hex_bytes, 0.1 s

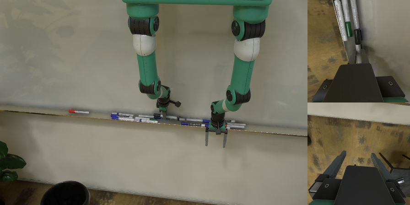R 285 1194 1348, 0 100 0, 98 0 -19, 80. L 23 1148 1560, 4 92 39, 21 -39 90, 14. Base. Camera 1910, -2 56 83, 100 4 0

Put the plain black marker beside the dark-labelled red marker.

8008008008008008000008218097C97FA7ED7EEFFF800800800
